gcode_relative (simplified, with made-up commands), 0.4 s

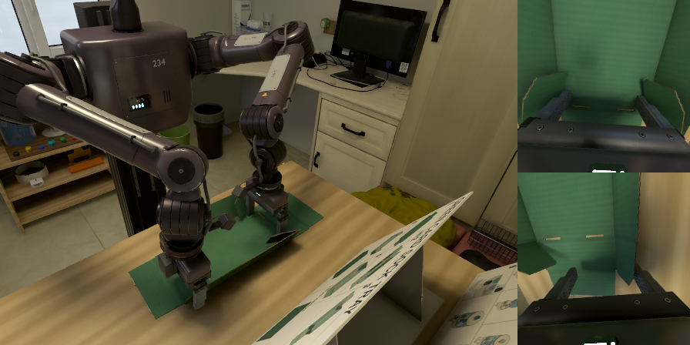R 555 -162 835, -14 1 -99, 99 -3 -14, 92. L 507 96 814, 0 0 -100, -100 3 0, 110. Base. Camera 962 -339 1395, -62 55 -56, 65 76 3

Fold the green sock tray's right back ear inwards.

T1 G91 G1 X-50.6 Y5.0 Z-10.0 A-0.6 B-5.1 C0.1 S99.7
T2 G91 G1 X-0.2 Y0.0 Z0.1 A0.0 B0.0 C0.0 S110.0
